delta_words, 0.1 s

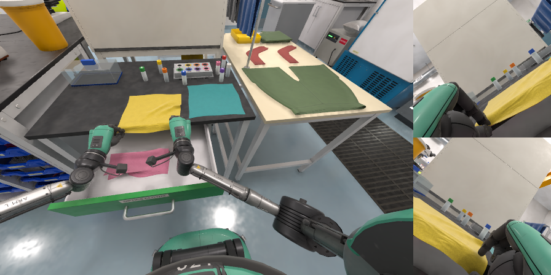R -121 431 405, -18 65 73, -13 -76 64, 15, tips 15 26 124, 15 67 125, 6 43 74, -10 40 66, -22 39 59. L -332 428 363, -1 64 76, 3 76 -64, 0, tips 15 -39 125, 18 -49 125, 6 -45 63, -10 -43 56, -22 -41 51. Base. Head -8 42. Camera 1249, 2 78 62, 100 -2 0

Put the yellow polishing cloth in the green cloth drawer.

R near 1 close 12t501510498i501490497m500500497r500500497l501500498 L right 0t502482493i502516493m500500500r499501500l500500500 B500500500
